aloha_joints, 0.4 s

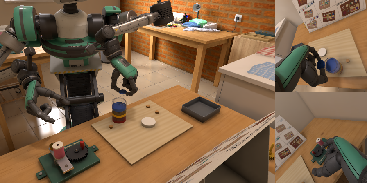R joints 43 40 -34 120 24 -58 113, 608 -77 112, 43 80 -42, 83 -53 -16, 47, tips 15 5 124, 15 89 125, 6 44 74, -10 40 66, -22 39 60. L joints 128 39 -110 109 74 -90 114, 548 147 110, -1 -8 -100, -71 -70 6, 14, tips 17 -26 107, 18 -66 108, 7 -44 65, -10 -42 58, -22 -41 53. Torso joints 160. Base. Camera 1195 -14 478, -84 28 -47, 30 95 4
[2.227, 0.681, -1.923, 1.906, 1.294, -1.574, 1.990, 0.15, 0.017, -0.026, 0.107, 0.018, -0.066, 0.108, 0.007, -0.044, 0.065, -0.010, -0.042, 0.058, -0.022, -0.041, 0.053, 0.753, 0.695, -0.586, 2.087, 0.415, -1.005, 1.970, 0.48, 0.015, 0.005, 0.124, 0.015, 0.089, 0.125, 0.006, 0.044, 0.074, -0.010, 0.040, 0.066, -0.022, 0.039, 0.060, 0.160, 0.000, 0.000, 0.000]

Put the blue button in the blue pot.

[2.217, 0.665, -1.923, 1.887, 1.290, -1.567, 1.991, 0.12, 0.017, -0.027, 0.106, 0.018, -0.063, 0.107, 0.007, -0.044, 0.067, -0.010, -0.041, 0.060, -0.022, -0.040, 0.054, 0.753, 0.695, -0.586, 2.086, 0.416, -1.004, 1.970, 0.48, 0.015, 0.005, 0.124, 0.015, 0.089, 0.125, 0.006, 0.043, 0.075, -0.010, 0.040, 0.067, -0.020, 0.039, 0.060, 0.160, 0.000, 0.000, 0.000]
